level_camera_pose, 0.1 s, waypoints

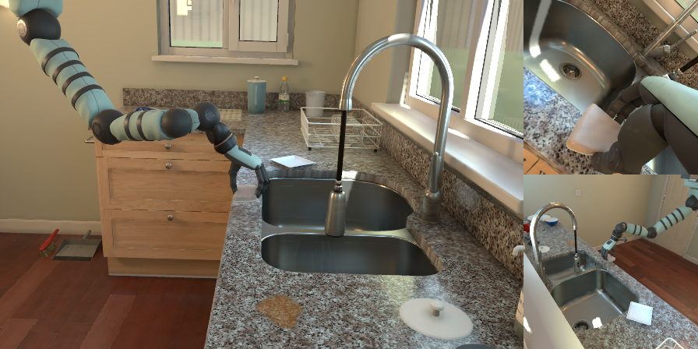R -26 418 1196, 0 100 1, 99 0 10, 46, tips 15 14 125, 23 75 125, 5 75 126, -13 71 122, -33 69 110. Base. Camera 1394, 1 30 96, 100 -3 0
R494605549500600501599500510046t500500500i500500500m500500500r500500500l500500500 B500500500

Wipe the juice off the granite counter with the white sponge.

R494604549500600501599500510030t499505499i500498500m500499500r500498500 B509376501
